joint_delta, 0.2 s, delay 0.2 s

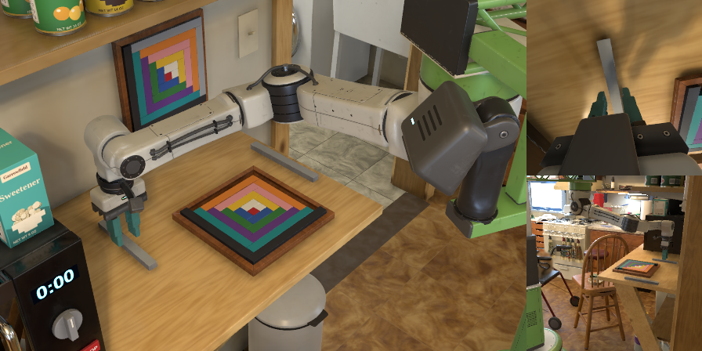R joints 75 78 -95 88 78 -85 80, 803 -356 1030, 0 0 -100, -91 -41 0, 30. Torso joints 574. Base. Camera 878 679 1921, -27 -75 -60, -94 34 0

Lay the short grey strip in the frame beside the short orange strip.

R497489494491489508495500 B500500500
